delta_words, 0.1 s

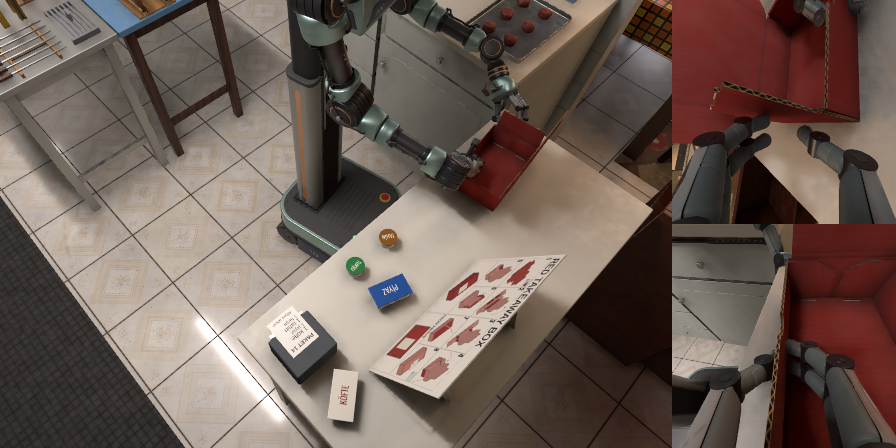R 412 1157 878, 43 62 65, 83 1 -56, 0, tips 0 -7 144, 12 7 146, -12 6 145. L 543 1113 968, 27 47 -84, -44 83 33, 28, tips 0 23 145, 12 -23 146, -12 -21 146. Base. Camera 2024, 1 87 49, 100 -1 0

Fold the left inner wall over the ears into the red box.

R left 3 down 5 away 1 tipleft 1t500530480i500473484m500476487 L left 3 near 4 tipaway 3 cw 6 tipright 8 close 25t500491496i500508497m500507498 B500500500
